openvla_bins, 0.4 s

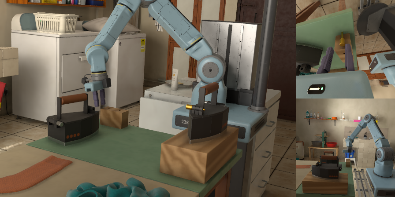R -184 13 1626, 9 98 16, 48 -18 86, 31. Base. Camera 467, 6 -97 -22

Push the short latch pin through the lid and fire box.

129 149 129 128 130 128 112 128 128 128
